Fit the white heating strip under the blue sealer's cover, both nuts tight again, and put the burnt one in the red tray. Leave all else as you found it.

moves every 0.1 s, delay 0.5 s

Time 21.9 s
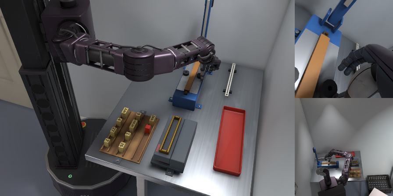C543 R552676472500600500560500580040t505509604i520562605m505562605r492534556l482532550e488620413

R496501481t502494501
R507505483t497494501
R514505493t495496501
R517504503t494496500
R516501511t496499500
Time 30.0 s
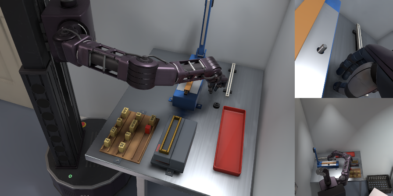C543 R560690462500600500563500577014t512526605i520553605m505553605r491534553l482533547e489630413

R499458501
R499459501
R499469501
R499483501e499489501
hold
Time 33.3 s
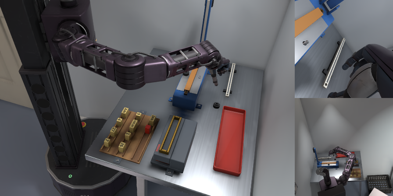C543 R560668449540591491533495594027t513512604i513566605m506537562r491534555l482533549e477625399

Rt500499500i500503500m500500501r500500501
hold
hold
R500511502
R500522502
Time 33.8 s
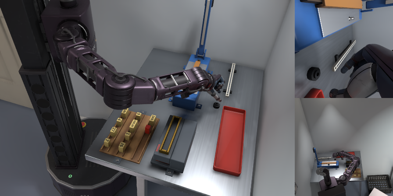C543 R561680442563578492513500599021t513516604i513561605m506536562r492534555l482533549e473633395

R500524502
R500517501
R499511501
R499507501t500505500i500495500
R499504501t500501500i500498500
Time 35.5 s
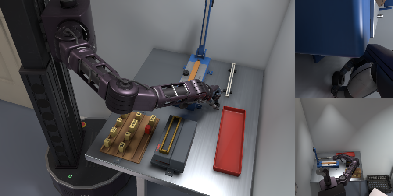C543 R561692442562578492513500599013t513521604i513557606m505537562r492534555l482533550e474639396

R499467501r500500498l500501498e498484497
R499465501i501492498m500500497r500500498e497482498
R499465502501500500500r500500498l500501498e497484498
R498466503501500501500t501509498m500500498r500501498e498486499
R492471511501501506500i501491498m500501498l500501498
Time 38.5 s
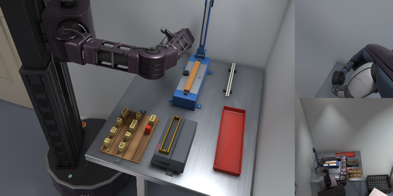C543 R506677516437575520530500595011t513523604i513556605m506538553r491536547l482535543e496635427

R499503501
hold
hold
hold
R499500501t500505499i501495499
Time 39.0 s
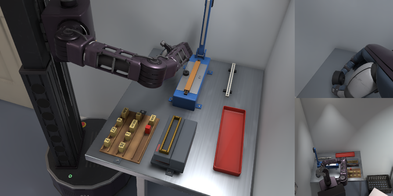C543 R506690516437575520530500595011t513523604i513556605m506538553r491536547l482535543e496643428

Rt500501500i500499500
Rt500498500i500502500
Rt500496500i500504500
Rt500493500i500507500m500499502r500500501l500500501
Rm500500505r501497503l501498503
Ri500503500m500500505r500498505l500499503
Rm500500505r500499503l501498504
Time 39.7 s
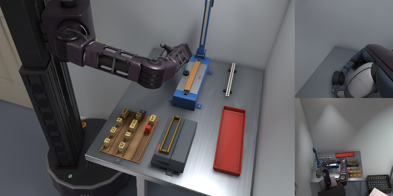C543 R506691516437575520530500595012t513522604i513557605m506538553r491536547l482535543e496643429

Rm500499504r500500502l500499504
Rm500499504r500500502
Rl500500502
Rr500500502
Rr500500502l501500501
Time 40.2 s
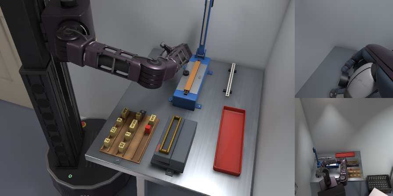C543 R506691516437575520530500595022t513515604i513564605m506537558r492534551l482534545e496643429

hold
Rr500500502
R499500501500500498500
R498499501498500492500
R497498501494500484500e502473498
R496498502491500474500
R495497503489500468500e502435511
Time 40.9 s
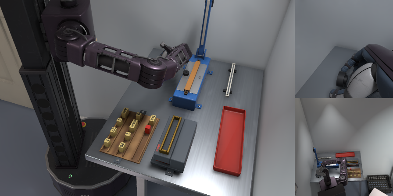C543 R506691516437575520530500595022t513515604i513564605m506536562r492534555l482533550e496643429

R494497503491500473500e500435519
R496497502494500480500e497441526
R497499501495500485500e496455529
R496500501495499486500
R495500501494499485500
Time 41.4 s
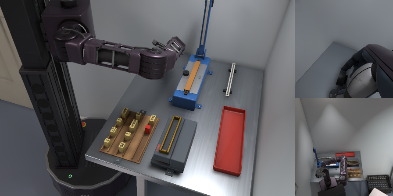C543 R506691516466593511530500595022t513515604i513564605m506536562r492534556l482533550e497626430

R495500502492500477500
R496500502490501468500
R496499504490501464500
R495499505490500464500
R496500504491500469500e508519531
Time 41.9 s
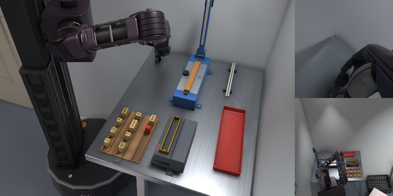C543 R504691516493600502529501596022t513515604i513564605m506536562r492534556l482533550e495606440

R497500502493500477500e505517527
R498500501495500487500
hold
R499500500499500499500
hold
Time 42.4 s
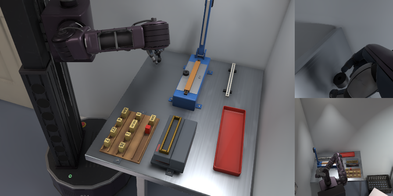C543 R504690516547587486530500595022t513515604i513564605m506536562r492534556l482533550e499617444

R500500500
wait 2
R502501501500497500500
R505501500500493500500t500506500i500494500
R504501500t500502500i500497500
Rt501507499i501493499m500500499r500500498l500500499
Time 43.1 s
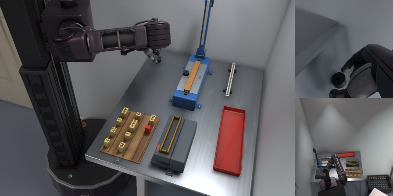C543 R504690516560578481530500595022t513515604i513564605m506536562r492534556l482533550e500621452

R500501501t500504500i500494500m499500500r500501500l500500501
Ri500495500r500501500
Rt500498500i500501500r500500501l500500501
Rt500503499i500497499l500500499
Rt501508498i501492497m501500498r500500497l500500498
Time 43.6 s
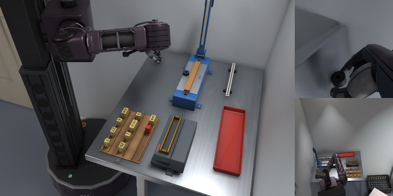C543 R505691516561578485524500597016t513519604i513559605m506536562r492534555l482533550e500620449

Rt501510498i501489497m501500497r500500497l501500498
Rl501500498
R499497501500500502500i501492498m500500497r500500498l501501498
R500493500502500507500t500509498m500500497r500500498l501500498
R501492499504500515500r500500498l500500498e496500474
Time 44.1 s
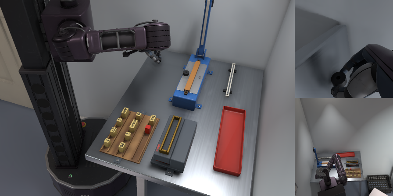C543 R505691516561578485524500597012t513521604i513556605m505536562r492534555l482533550e500621449

R502495499507501524500m500500497r500500498l500500498e495501465
R503498499509501530500
R503498499509501533500m500500497r500500498l500500498
R502498499509501532500
R503498500509502529500e495486496
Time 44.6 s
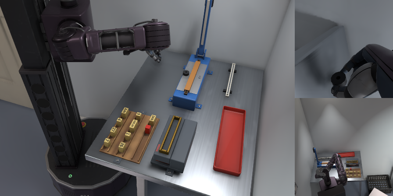C543 R505689516552584487524500597011t513522604i513555605m506536557r492534551l483533546e499619444

R504499500508502527500t501509498m500501499r500501499l500501499e498505491
R504500500509502529500e501540482
R503501499510502532500e500559477
R502501498510501533500
R501502499510500531500m500501500r499501499l500501499
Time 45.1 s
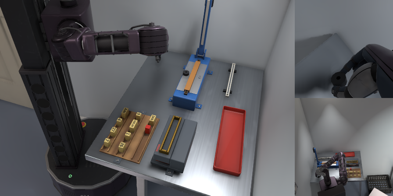C543 R505689516506600499526500597011t512522604i513555605m506536554r492534549l482533544e497615434

R500505500508500524500
R499509501505500516500
R498508501502500508500
R499505501
R499502501
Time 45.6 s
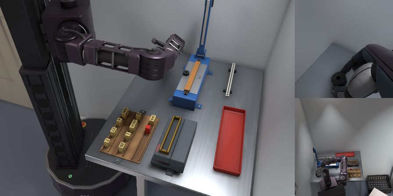C543 R506689516449585516530499596012t512522604i513555605m506537553r492535548l482534543e496638427

hold
hold
hold
Rt501505499i501496499
R499500501t500501500i500499500
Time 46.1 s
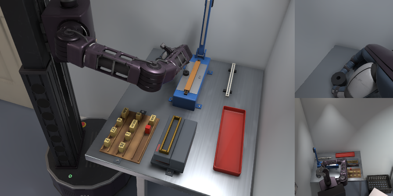C543 R506692516437575520530500595012t512522604i513555605m506538553r491535547l482535543e495646428

Rt500498500i500502500
Rt500496500i500504500
R499500501t500495500i500504500
Ri500504500m500500501r500500501l500500501
Ri500503500m500499504l500499503
Ri499503500m500498506r500499505l501498503
Rm500499506r500499504l500499503
Rm500500505
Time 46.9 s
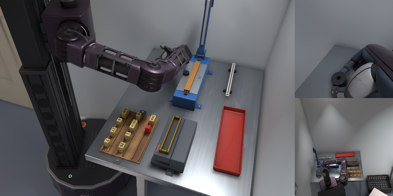C543 R506692516437575520530500595017t512519604i513558605m506538553r491535547l482535543e495646428

Rt500499500r500500502l500500501
Rm500500502l501500501
Rr500500502l501500501
Rl500500501
Rr500500502l500500501
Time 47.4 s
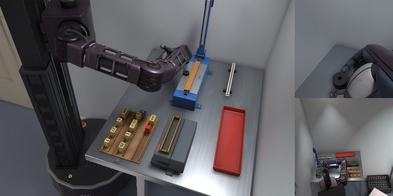C543 R506692516437575520530500595021t512516604i512563605m506536559r491534552l482533546e495646428

Rl500500501
R499497501l501500501
R499493501r500499501l501500501
R499487501499500498500
R499481501498500494500l500500501e502479498
R497478502494500483500e501461494
R495478502491500473500e500444496
R494480503489500467500e498434504
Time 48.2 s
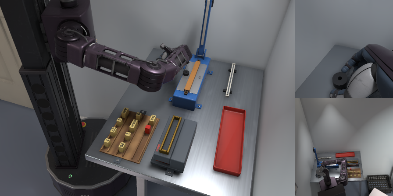C543 R506691516437575520530500595022t512515604i512563605m506537562r491534555l482533549e495645428

R494481503489500467500
R494484503491500471500
R495488502493500477500
R497493501496500486500
hold
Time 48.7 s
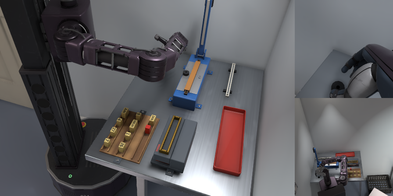C543 R506683516456589514530500595022t512515604i512563605m506537562r491533556l482533550e496631427

hold
hold
hold
hold
Ri500501500
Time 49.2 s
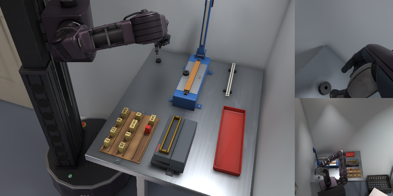C543 R505676516500600500530499595022t512515604i512563605m506537562r491533556l482533550e492603433

Rt500497501i501505501m499500504
Rt500490502i503513502m499504520
Rt500481500i504519500m498521536
Rt501479499i506518499m499541537
Rt501484497i505514497m500547523
Ri504507498m502532507
Rm502518500
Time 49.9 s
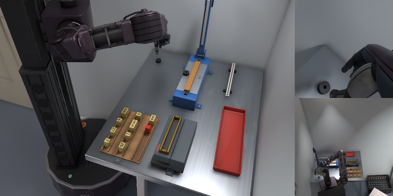C543 R505676516500600500530500595025t512513605i513566606m505536564r491533556l482533550e492604433

hold
Rt500499500
Rm500501500
hold
hold
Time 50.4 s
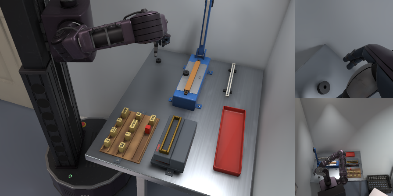C543 R505676516500600500530500595081t513490603i520588604m504585605r491533556l482533550e492604433

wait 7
R499498501
R499496501
R499492501
R500489501e496490501
R500486501
R501483499500500499500t500510502i500493502m500493501
R506477489502502496500t500517501i500483501m500487500
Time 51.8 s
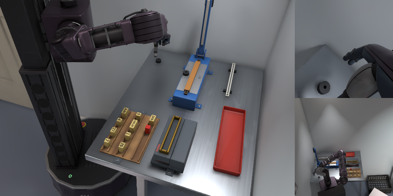C543 R505676516500600500530500595081t513489603i520589604m505590605r491533556l482533550e492603433

R511474478504504492500t500516501m500488500
R517478467506506488500t500511500i500489500m500489500
R521487460506507487500t500513500i500488500m500488500
R524494457504508490500t500509500i500494500m500488500e479510460
R525498457502508494500t500507500i500495500m500489500e479506468
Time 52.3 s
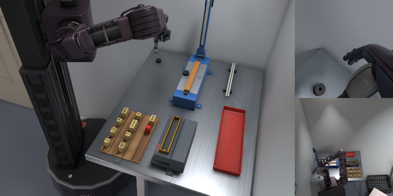C543 R506669515501600501530499595079t513494604i520585605m505586606r491533556l482533550e489598430

R526500458499508500500t500503500i500497500m500495500e483507475
R527502459497508507500t500501500i500498500m500500499e489513479
R527505460495508512500t500507499i499495499m500498499r500501498l500500499
R525506463495507514500t500501500i500499500m500498500r500501500l500499500
R518505472496505512500t500505499i500497500m500495500r500500499l500500499
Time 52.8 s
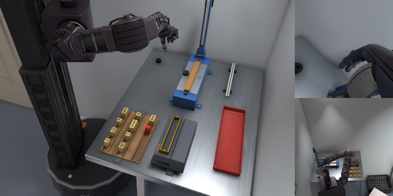C543 R517661496520598508540484590039t513514605i520565605m505567605r491533556l482533550e478600410

R511503482498504508500t500498500i500501500m500500501r500500501l501500501
R505501493
R501499499i500501500m500502500
hold
hold
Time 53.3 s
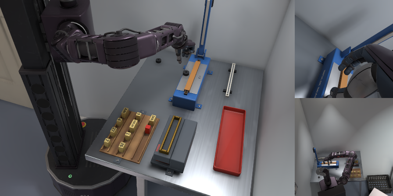C543 R530663475505600501553497585031t513519604i520562605m505562605r491534555l482533549e476607404

R499500501
hold
hold
R500500501
hold
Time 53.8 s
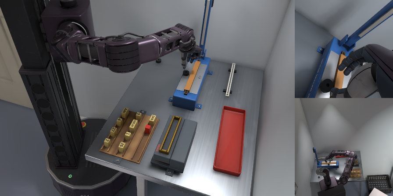C543 R532664472500600500555500583032t513517604i520562605m505562605r491534556l482533550e477608404

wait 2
R499509501
R499519501
R499521501
R499518501
R499513501e503502502
R499510501t500505500i500496500m500495500
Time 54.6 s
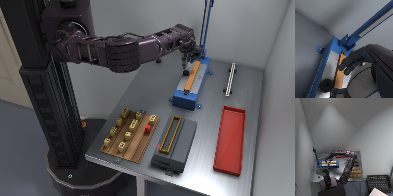C543 R532664472500600500555500583032t513517604i520562605m505562605r491534556l482533550e477608404

R499506501
R499504501i500496500
Rt500503500i500496500m500495500
Rt500503500i500496500
Rt500501500i500499500m500499500
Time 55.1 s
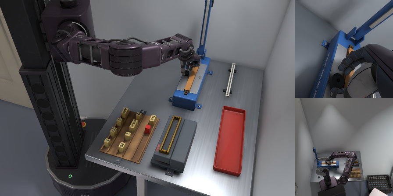C543 R532674472500600500555500583031t513518604i520561605m505561605r491534556l482533550e479611404

R499500501t501512497i499496499m500496498r500500498l500500499
R499500501t502522492i499491497m500491496l500500498
R499500501500491500500t503527489i498487496m499488495r500500497
R500499501500476500500m499488495l501500498
R500499501500464500500t502527489i498486495m500486494r500500498l501500498
R500499502500459500500t501526489r500500498
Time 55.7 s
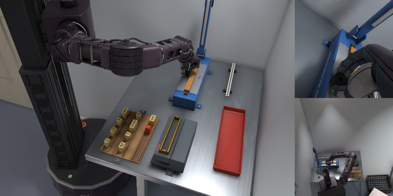C543 R532675472500600500555500583022t513522604i520556605m505556605r491534556l482533550e479611404

R499500502500459500500r500500498l500500498e518518517
R499500502500460500500r500500498l500500498
R498499502500468500500t501525490i498487496m499488495r500500498
R498499501500483500500
Rt501524491i498489497r500501498l500501498
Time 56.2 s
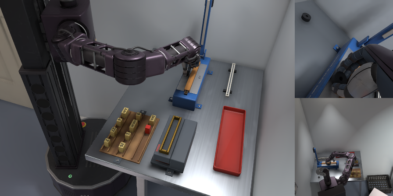C543 R532675472500600500522500598018t514525604i520555605m505555605r492534552l483533547e481618404

Rt501522492i498490497m499490496
Rt502520493i498491497r500501498
Rt501515495i499493498m500493497
R500500502499498500500t501505499i500498499m501498499r500500501
R500500502499497500500t500499500i500501500m501501500l500500501
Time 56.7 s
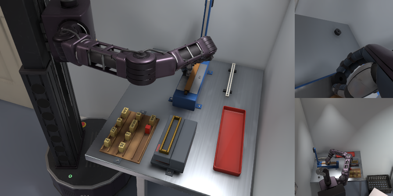C543 R532675472500600500471500596018t513524604i520554605m505555605r492534549l482533544e488625412

R499499501t500497500i500503500m500503500
R499498501t499496500i500505500m500505500
R499495501t500494500i500507500m500508500r500499502l500500501
R499492501500503500500i500504500m500505500r500498503
R499494501500519500500t500497500r500498503l500499505e490492487
R501497502500533499500r500500502e485486482
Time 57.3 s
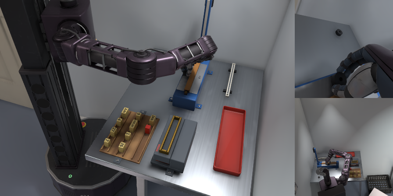C543 R532675472500600499469500595021t513522604i520556605m505556605r492535549l482534544e489625413

R510499513500526499500r500500502
R518500525500511500500
R512504527r500500502l501500501
R498508518
R485506507
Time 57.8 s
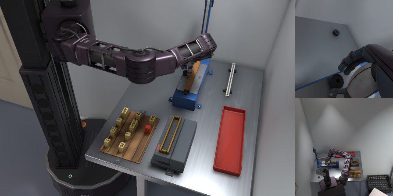C543 R532673472499600499486501599033t513516604i520562605m505563605r492533552l482533547e485622409

R480505501t501502500r500501501
R481503495
R483502489t507497501
R490502483t508493502
R500502482t507488503
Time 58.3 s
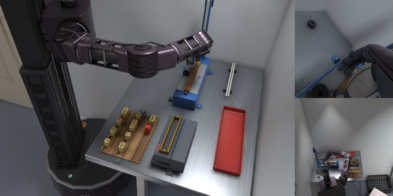C543 R537674481499600499503501600035t511515604i520562605m505563605r492533554l482533550e489621415

R509502486t502485503
R515500493t497486502e502500503
R518495501t495491500e507497510
R518492508t494497499
R509496516t495502499
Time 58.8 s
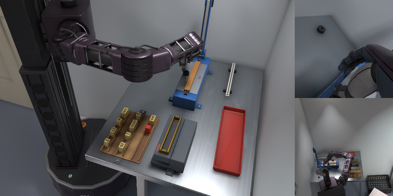C543 R529675478500600499502501600024t517526603i520562605m505563605r492534555l482533550e485622408

R497503520t495505499
R487505515t498506500
R482505506t502508500
R480504496t506509500
R482503489t511506501
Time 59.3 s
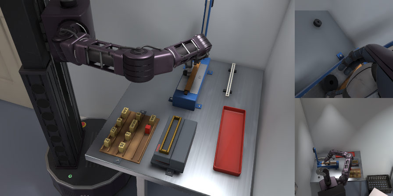C543 R537674477499600499503501600040t515509605i520562605m505563605r492534555l482533550e488621413

R488502484t514499502e489498486
R498502482t512491503
R508502486t507486503
R514501492t501484502
R519497500t496486502
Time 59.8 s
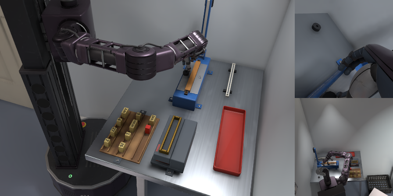C543 R531675481500600499502501600025t504524602i520562605m505563605r492534555l482533550e486621410

R521493506t492491501
R515493511t490498500
R507496513t492502499
R501498509t495505499
Rt498505499
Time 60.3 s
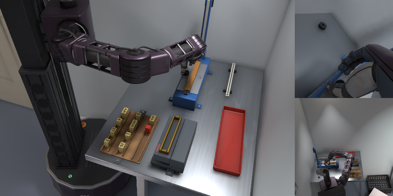C543 R532675475499600499503501600034t524516604i520562605m505563605r492534555l482533550e486622410

Rt500505500
hold
hold
R495503505
R490506509
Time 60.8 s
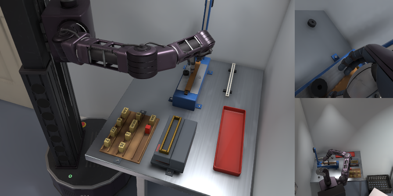C543 R538673479499600499502501600037t512513604i520562605m505563605r492534555l482533550e489621415

R485506508
R482504502
R481502495e490497486
R483502489500500500500t506496501e489497485
R490502484t507491502e490498487
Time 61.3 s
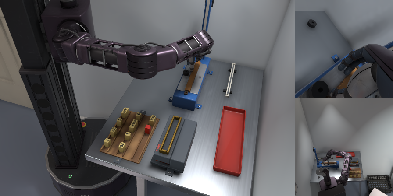C543 R536674481500600499502501600033t512517604i520562605m505563605r492534555l482533550e489622415

R500502482t506486502
R509501486t502484502
R515499492t497486501
R519495501t495492500
R518493508500500500500t496498500
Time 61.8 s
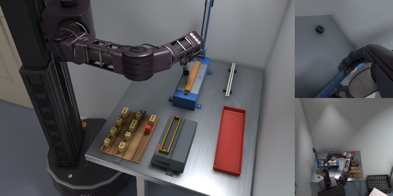C543 R529675479500600499502501600023t514527603i520562605m505563605r492534555l482533550e485620409

R509497517t497504500
R497503520t497506500
R487505515t499506500
R482505506t501507500
R481503496t505507500
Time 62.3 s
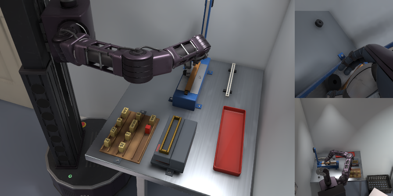C543 R535674475500600500502500600040t515510605i520562605m505563605r492534555l482533550e486621410

R482502489t510503500e488497484
R489502484t511496501e489497486
R498502482t509489502
R508502486t504486503
R515500492t498485503
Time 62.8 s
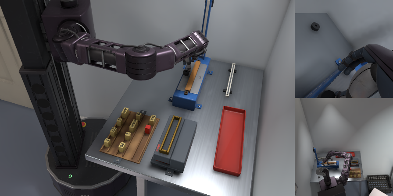C543 R533675481500600500502500600030t505519603i520562605m505563605r492534555l482533550e488621413

R519496500t495488502
R519493507t493493501
R510497517t493498500
R497503521t494501499
R487505515t497505499
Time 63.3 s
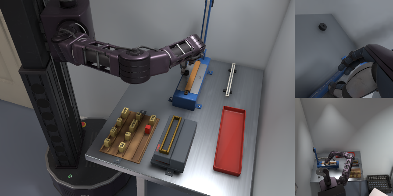C543 R531675475500600500502500600030t522520604i520562605m505563605r492534555l482533550e484621408

R482504506t500509499
R480503497t506512500e490495487
R481502490t511510501
R487501486t518508502
R494501484t523503503
